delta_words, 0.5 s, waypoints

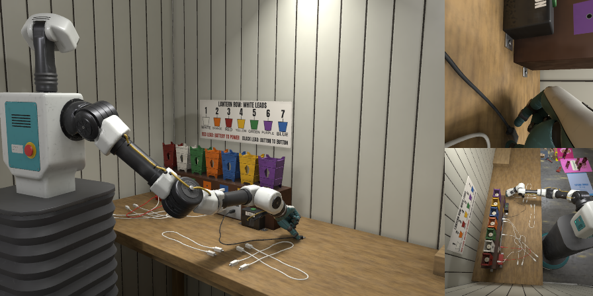R 271 514 1365, 64 77 -2, 3 0 100, 11, tips 15 28 124, 15 66 126, 6 43 74, -10 40 66, -21 39 59. Base. Camera 530, 0 14 99, 100 0 0

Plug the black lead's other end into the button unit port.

R right 1 down 5 near 1 tipaway 0 close 7t500504500i500494500m499501500r500500500l500500500 B500500500
